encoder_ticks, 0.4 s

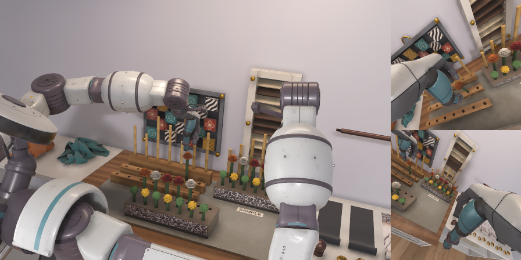R joints -33 83 115 107 95 -99 10, 488 -627 370, 0 0 -100, 100 0 0, 119, tips 21 -14 152, 30 130 154, 6 130 155. L joints 144 4 -90 83 72 -90 83, 776 -233 235, -2 1 -100, -100 -7 1, 44, tips 21 -26 153, 33 -90 154, 9 -91 155. Torso joints 284. Base. Camera -540 -725 860, 87 31 -38, 36 -93 5
1677,2989,3358,3262,3125,926,2164,119,21,-14,152,30,130,154,6,130,155,3690,2088,1025,2994,2868,1027,2988,44,21,-26,153,33,-90,154,9,-91,155,284,0,0,2048

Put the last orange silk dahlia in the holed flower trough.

1676,2989,3357,3262,3125,926,2164,119,21,-14,152,30,130,154,6,130,155,3682,2102,1014,2965,2854,1058,2964,44,21,-25,153,33,-90,153,9,-91,155,284,0,0,2048
